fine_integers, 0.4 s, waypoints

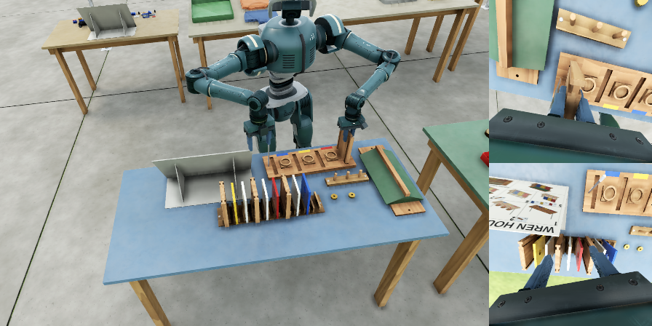R 429 -379 311, 0 0 -100, 1 100 0, 70. L 434 90 148, 1 0 -100, -30 -95 0, 18. Base. Camera 1344 -846 1203, -66 28 -69, 44 89 -5
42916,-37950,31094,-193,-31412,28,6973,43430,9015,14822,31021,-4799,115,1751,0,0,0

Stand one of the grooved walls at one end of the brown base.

42909,-37948,31102,-192,-31414,28,6973,43432,9027,13847,31020,-4794,100,0,-4,3,-3
